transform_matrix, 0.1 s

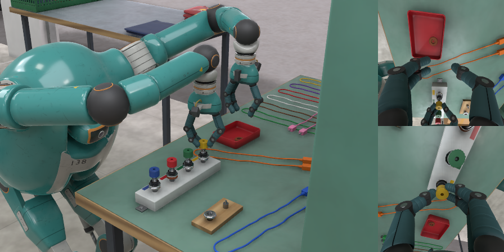R 435 160 96, 0 0 -100, -92 -40 0, 16, tips 0 -17 145, 12 15 146, -12 17 146. L 427 349 126, 0 0 -100, 100 2 0, 40, tips 0 29 145, 12 -28 146, -12 -28 146. Base. Camera 1192 -771 704, -60 68 -42, 75 66 0
right matrix: 0.402 -0.916 0.002 0.435 -0.916 -0.402 0.003 0.160 -0.002 -0.003 -1.000 0.096; gripper: 0.016; thumb: 0.000 -0.017 0.145; index: 0.012 0.015 0.146; middle: -0.012 0.017 0.146
left matrix: -0.016 1.000 0.003 0.427 1.000 0.016 -0.002 0.349 -0.002 0.003 -1.000 0.126; gripper: 0.040; thumb: 0.000 0.029 0.145; index: 0.012 -0.028 0.146; middle: -0.012 -0.028 0.146
base: 0.000 0.000 0.000

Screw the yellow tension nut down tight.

right matrix: -0.073 -0.997 0.003 0.435 -0.997 0.073 0.006 0.159 -0.006 -0.002 -1.000 0.096; gripper: 0.001; thumb: 0.000 -0.006 0.141; index: 0.012 0.008 0.144; middle: -0.012 0.008 0.143
left index: 0.012 -0.027 0.146; middle: -0.012 -0.027 0.146
